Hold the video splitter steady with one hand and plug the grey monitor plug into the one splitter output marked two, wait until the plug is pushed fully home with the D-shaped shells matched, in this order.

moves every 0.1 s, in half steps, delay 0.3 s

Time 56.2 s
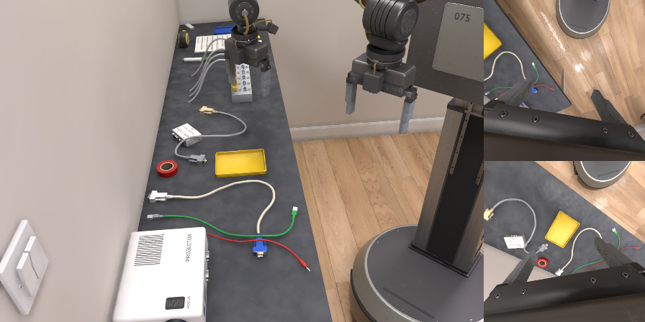C537 R492646514500600500572500431110e516552566 L557631443500600499573500432110e615552418

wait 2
R497498503
R492496509499498502500
R485492515497494503500
R479490523497492505500
R473486529497492505500e512496526
R471484536496490507500e515496531
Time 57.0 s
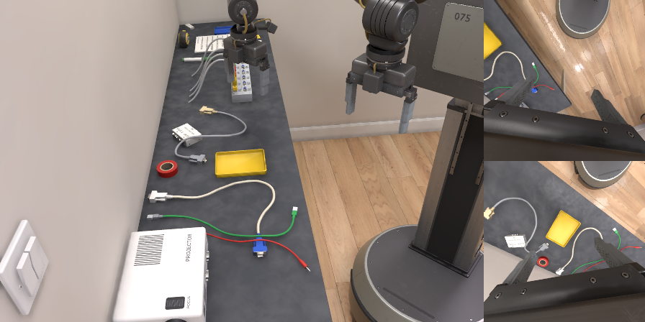C537 R490645515499600499574500433110e517552568 L557632443500600499573500432110e614552418

R468484540496488507500e517500539 L502500499
R464484548496486509500e517506545
R462484555496484509500e518510549
R461486561495482510500e522512554
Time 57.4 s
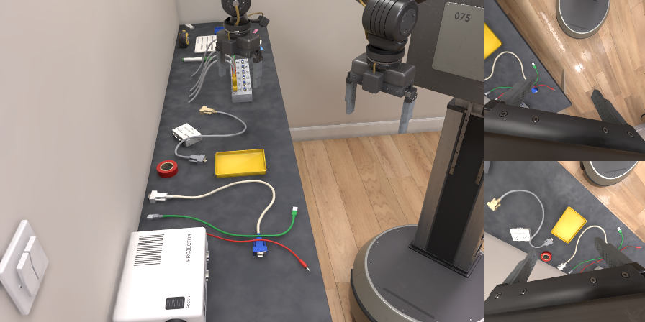C537 R483642524494600496579502439110e519552575 L557632443500600500573500432110e614552418

R461490565495480512500
R462494569497476511500
R465500573497474511500
R468508576497472511500
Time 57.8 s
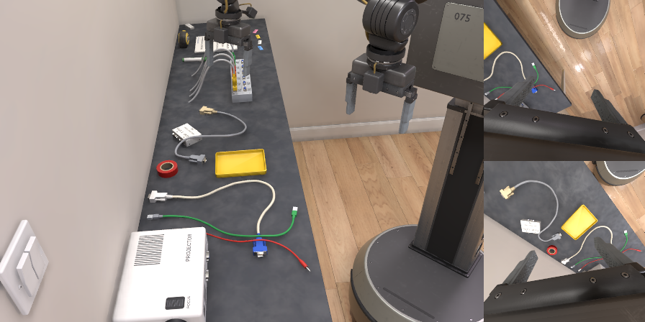C537 R476640535489599491586505449110e524555586 L557632443500600500573500432110e615552418

R472514575499470511500e519542557
R474522574499468511500e516548554
R478532569501464510500e514552548
R481540564501462510500e510556543
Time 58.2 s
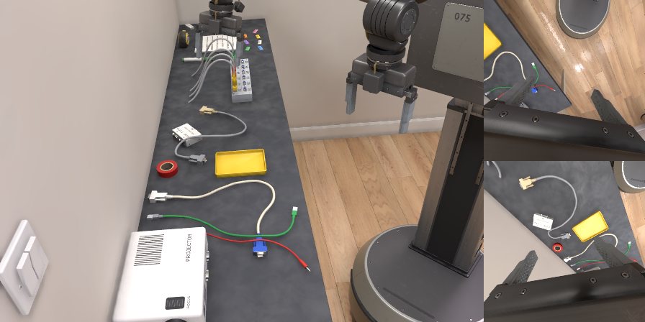C537 R469641550484598486594511467110e528562599 L557632443500600500573500432110e615552418

R484546554501458510500e507560538
R486552546501454510500e503564532
R488558537503452510500e500568527
R489562526503450510500e492568517
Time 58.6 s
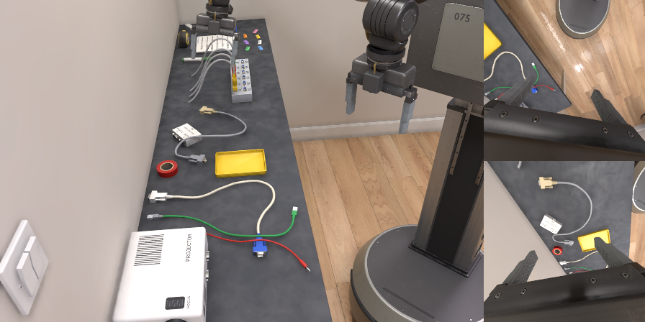C537 R465650564482596479598518497110e531573608 L557631443500600499573500432110e615552418

R489564513505446511500e488566510
R491564505505442511500e484562501
R490560495505440511500e482558497
R488556487506440513500e478556490
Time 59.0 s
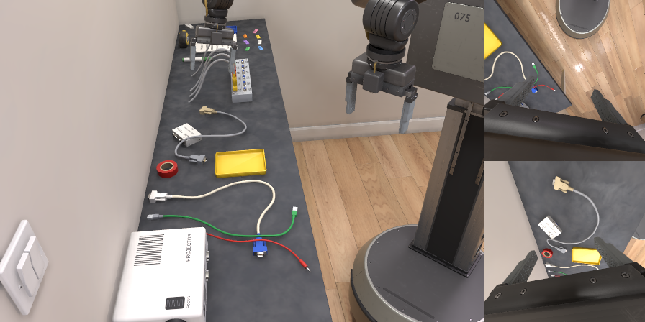C537 R463661569483595475593524528110e530587612 L557632443500600499573500432110e615552418

R486550479506438515500e474550481
R483544476508438514500e470542475
R482538472511438516500e469532473
R481530470511438516500e469526472
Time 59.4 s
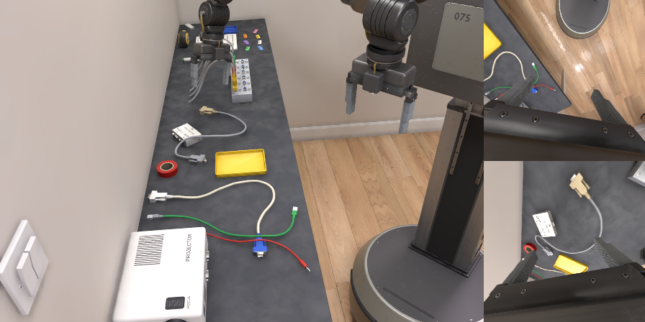C537 R460674566487595472566530569110e525598610 L557631443500600499573500432110e615552418

R479522471511438518500e472520468
R475514472511440518500
R473508472511442518500
R474500476511446516500e477508469
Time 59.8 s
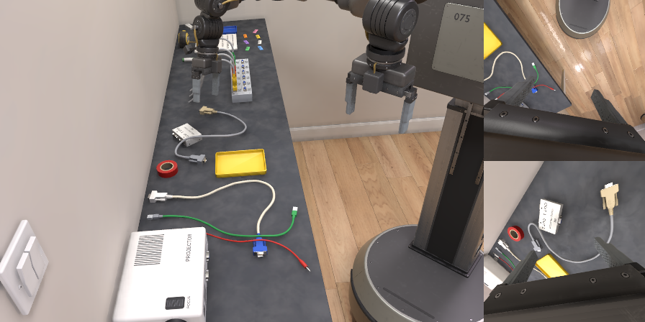C537 R455680560488596474526529592110e519604604 L557632443500600499573500432110e615552418

R473494479513448515500e477502471
R474490482513450515500e479486471 Le500498500
R473486485513454515500e485482475
R472478489515456516500e485480475
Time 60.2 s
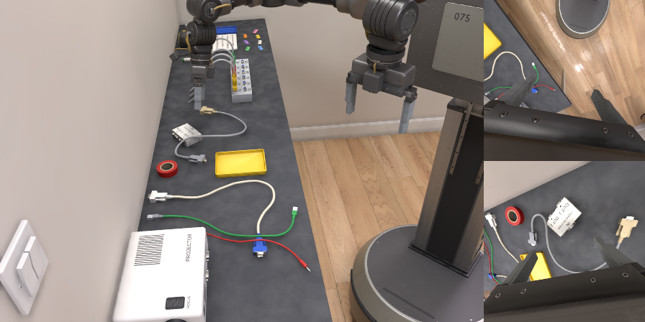C537 R450680556487596477486521597110e514606597 L557632443500600499573499432110e614552418

R471474494515458516500e486482475
R477480494513466511500e488484481
R480484497511472509500e491486482
R482482497509476508500e494484485
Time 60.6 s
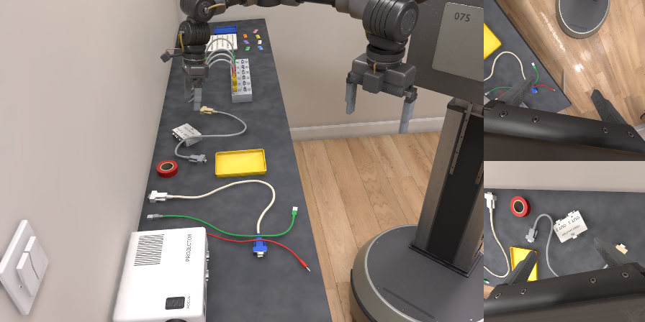C537 R445677554484597482457510590110e511603592 L557631443500600499573499432110e615552418

R487484499508482506500
R489486499506486505500
R494492500506490505500
R496494501
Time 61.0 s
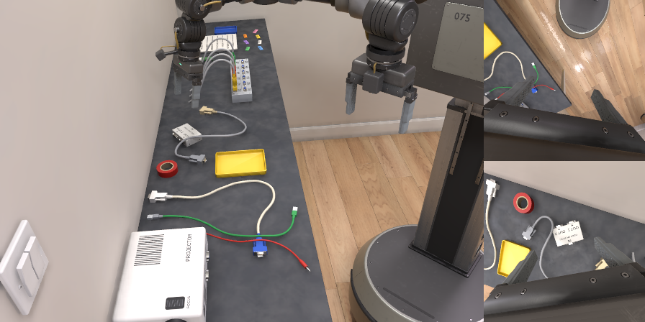C537 R441674553482597484444503583110e509600589 L557632443500600499573499432110e615552418

hold
hold
hold
R502504499 L500504500
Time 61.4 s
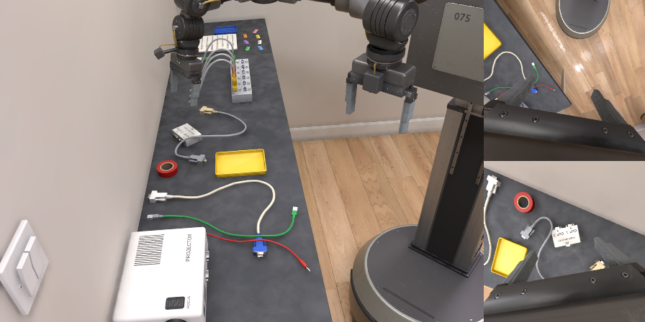C537 R440672553480597486440500580110e508599588 L557632443500600499573499432110e615552418

R502518499e500516500 L500516500e499518498
R500534500e500532500 L502534499e499534498
R500548500e500544500 L502548499e499548498
R499552498e500548500 L499554498e499550498
R499552498e500550500 L500554500e498550499
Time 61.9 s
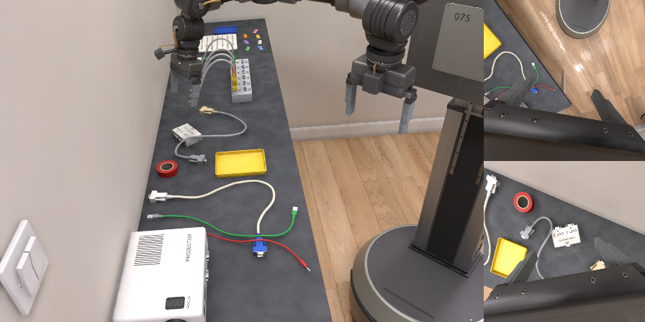C537 R441675553481597486441500580110e508603588 L558634443500600499573500432110e614555418

R502546499e500546500 L500546500e500546500
R502542499e500544500 L500542500e500544500
R502542499e500544500 L502542499e500544500
R501540502e500544500 L502540499e501542502
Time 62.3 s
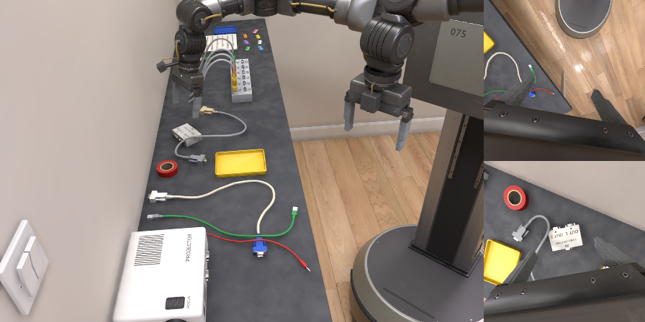C537 R440686553480597486441500580110e508612588 L557645443500600499573499432110e614565417

R500528500e500538500 L500528500e504534505
hold
hold
hold
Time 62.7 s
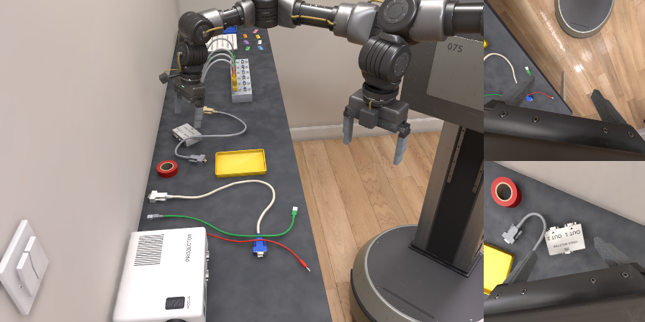C537 R440694553481597486441500580110e508621588 L557653443500600499573499432110e614574418

hold
R500502500
R500502500500500500497
R502512501
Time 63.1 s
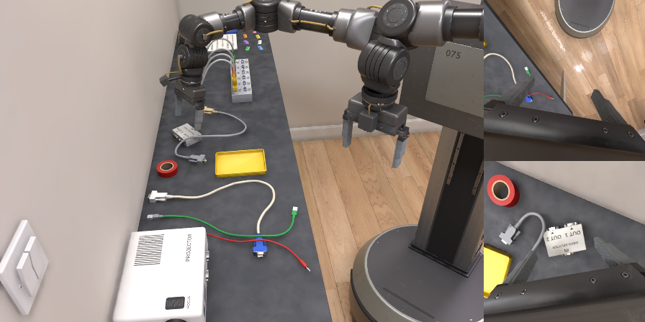C537 R441695553480597486441500580110e508622588 L558654443500600499573500432110e615574418

R507528504500498500495
R507542504
R505550503
R501544502
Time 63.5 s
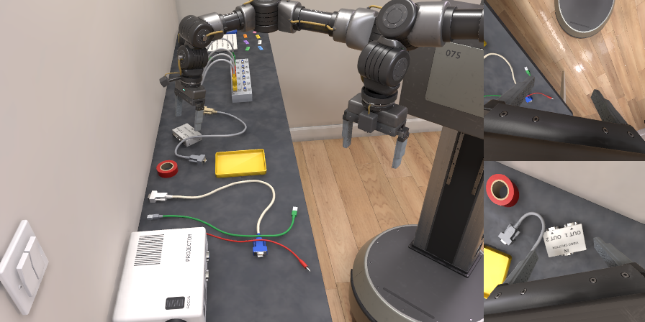C537 R441697554480597486440500580105e509622589 L557654443500600499573500432110e615574418

R498534501
R498520499
R499510498
hold
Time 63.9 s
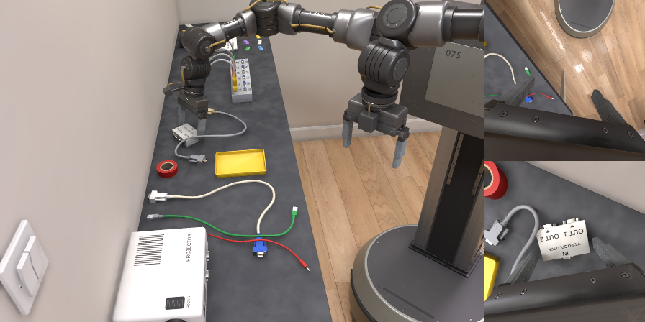C537 R441706554481597486440500580105e509625589 L557654443500600499573499432110e615574418

R502498499498500501460
R502498499500500500460
R500498500500500500460
R500500500500500500460
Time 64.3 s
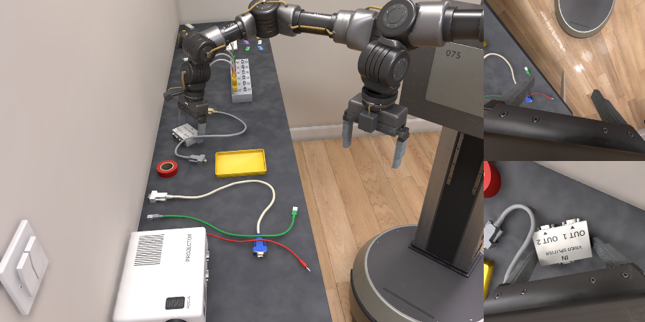C537 R441708554481597485440500580105e508625589 L557654443500600499573500432110e615574418

R500500500500500500490
R500500500500500500490
R500500500500500500490
hold
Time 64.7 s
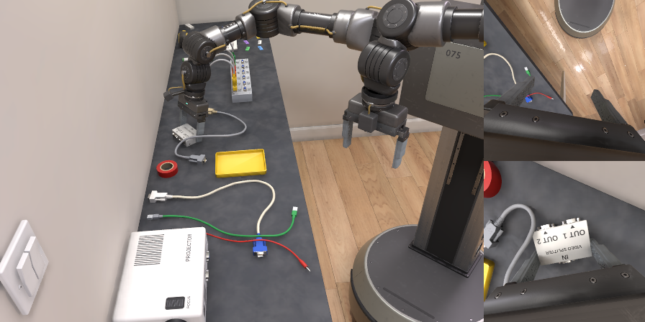C537 R441708554481597485440500580089e508625589 L557654443500600499573500432110e615574418

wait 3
R506496515 L498502499502496501500
R513488532 L495502497504490505500e507498488
R516468533 L494504495507482508500
R514446521500502500500 L494504493507476510500e514504471
R515432496500506500500 L491506490510472512500
R520434467500510500500 L488506489510470512500
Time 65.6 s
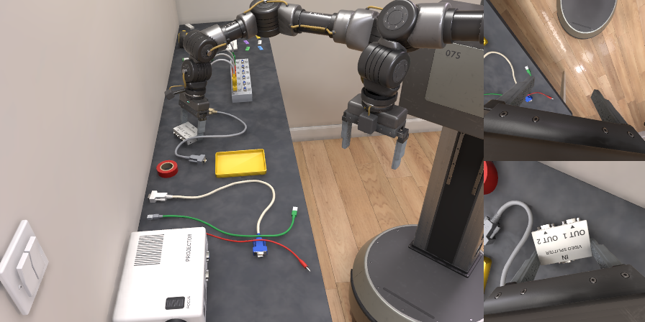C537 R443707558481597486440500580089e511625593 L556654443498600501576502435110e616574415

R531454435500518500500 L488506489512470511500
R542478409500528500500 L489506491512470511500
R551492396500532500500 L487506491510470512500
R552494393499532498500e475482455 L487508491510470514500
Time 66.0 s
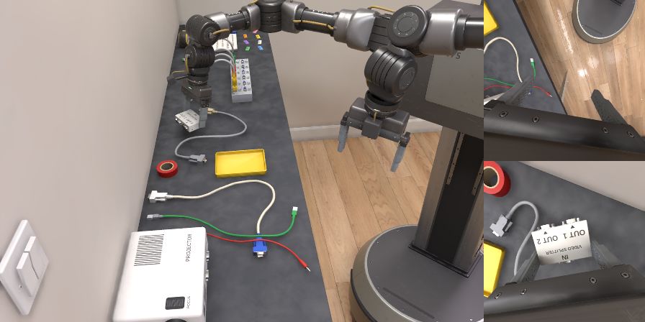C537 R446694556480597486444500583089e512624594 L554656441489599506587512452110e618578408

R553496395499530498500e472474448 L489506491510470514500
R552498398500530500500e469472434 L488506489510472512500
R551498396498532501500e470462423 L489506491512472511500
R551498396498532499500e471456413 L489506491512472511500
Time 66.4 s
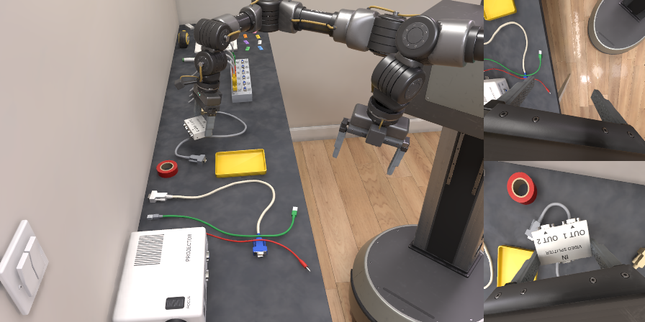C537 R457693532477597492466500594089e507620586 L551657439478597511594524476110e620582400

R551498396499532498500e472460404 L489506491515472510500
R551500396500532500500e477456390 L487504491517474510500
R550504398500532500500e483462382 L489506491519474509500
R550506398500532500500e488474381 L489506491519474509500
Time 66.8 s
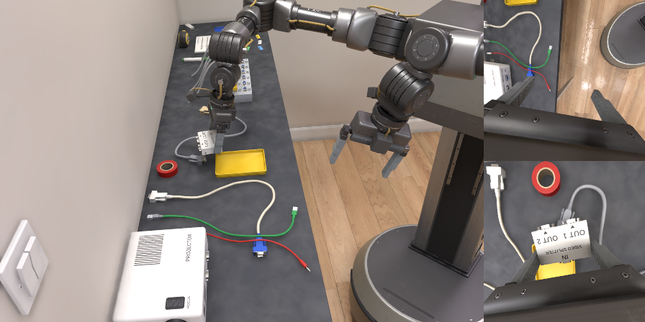C537 R466693513476597496486500599089e501613569 L549658438469594513595532495110e623586394

R550508398500532500500e496478376 L489506491519474509500
R549510396498532501500e505478374 L490506493517474510500
R548512399498530501500e512486376 L490506493517474510500
R547516403499530498500e519492378 L488504493519474509500
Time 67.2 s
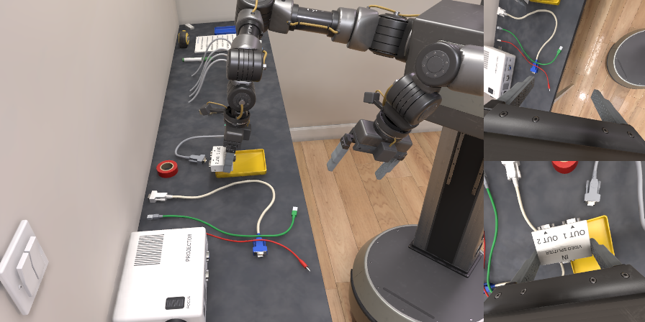C537 R477694492476597503509500600089e498606543 L546660436460590519591537517110e626593387

R539518420500526500500e522494396 L489504491519474507500
R529524442500520500500e519502422 L489504491517474508500e510538476
R517534466 L490504493515478508500
R508540483 L493504496512484507500
